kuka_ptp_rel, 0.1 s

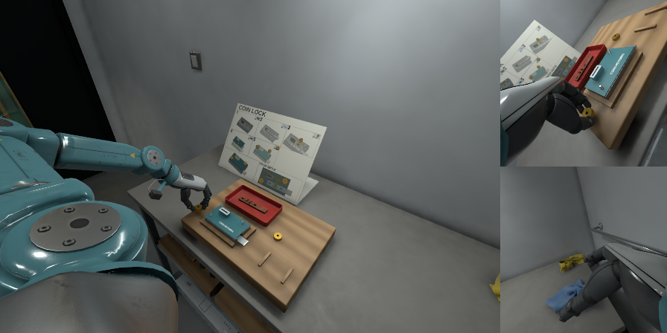R joints -3 26 29 140 61 -70 51, 425 -269 226, 36 77 -53, 92 -38 6, 96, tips 15 -12 123, 21 106 124, 4 106 125. L joints 80 116 -106 101 -54 26 130, 283 588 74, 0 0 -100, -99 14 0, 16, tips 15 -32 124, 24 -63 125, 5 -63 125. Torso joints 295. Base. Head 55 34. Camera 124 73 570, 48 68 -55, 82 -58 0

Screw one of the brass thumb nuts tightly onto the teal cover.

L: PTP_REL {A1 -0.20, A2 0.72, A3 2.70, A4 0.34, A5 0.19, A6 3.30, A7 -0.98}
L: GRIP(1.2)
